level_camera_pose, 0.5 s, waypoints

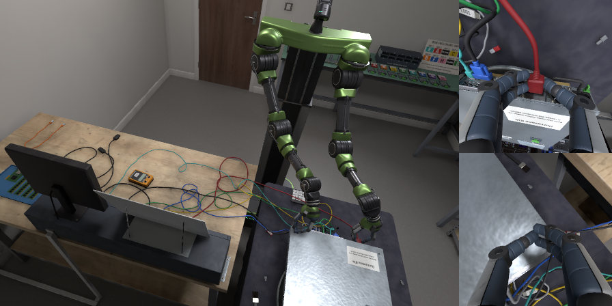R 431 1152 648, -40 82 -41, -71 0 70, 0, tips 0 -4 144, 12 5 146, -12 5 144. L 745 1182 628, -19 95 -24, 95 12 -29, 19, tips 0 19 144, 12 -17 146, -12 -17 146. Base. Camera 2107, 6 70 71, 100 -8 0
R608788412460582459429500570000t500500500i500500500m500500500 L686795407481595476595512471019t500500500i500500500m500500500 B500500500

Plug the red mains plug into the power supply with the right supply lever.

R607791412460582459429500570000i500500499m500499502 L685796404481595476595512471005t500471485i500526488m500524489
